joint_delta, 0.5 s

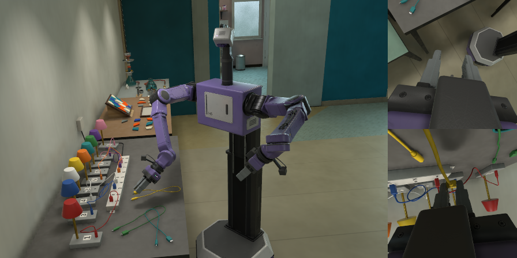R joints 101 -3 37 76 -111 -64 -33, 663 -62 904, 77 -22 -60, 31 95 5, 16. L joints 131 63 33 61 9 -109 -61, 526 466 1118, 6 -64 -76, -99 -15 5, 40. Torso joints 815. Base. Camera 1472 1162 1757, -66 -66 -36, -70 71 -4

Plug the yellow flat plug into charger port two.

R534520520527533507490484 L501501500502499501500500 B500500500
